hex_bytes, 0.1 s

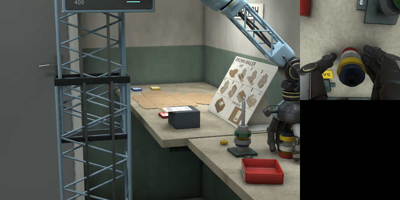R 468 484 1484, -1 100 1, -23 -1 97, 76, tips 0 -52 176, 30 47 178, 0 47 178, -30 47 178. Base. Camera 511, 0 20 98, 100 1 0

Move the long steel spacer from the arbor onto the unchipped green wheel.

8068007E68008008008C38007F4800800800800800800800800800800800800800
